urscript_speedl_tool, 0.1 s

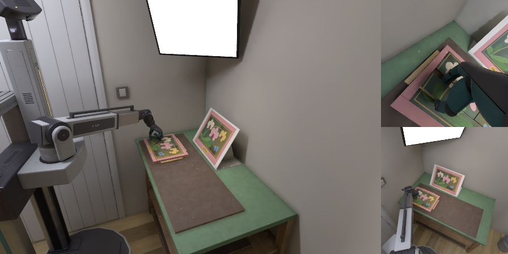R -269 816 1527, -21 97 -8, 89 22 40, 45, tips 15 17 122, 23 77 123, 7 76 124, -8 28 65, -16 31 57. Base. Camera 868, 0 42 91, 100 0 0

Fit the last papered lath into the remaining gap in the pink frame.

speedl(in_tool([-0.022, 0.001, -0.002, 0.00, 0.00, 0.00]), a=5)
rq_move(172)
set_thumb([0.000, 0.000, 0.000])
set_index([0.000, 0.000, 0.000])
set_middle([0.000, 0.000, 0.000])
set_ring([0.000, 0.000, 0.000])
set_little([0.000, 0.000, 0.000])
set_base([0.000, 0.000, 0.00])
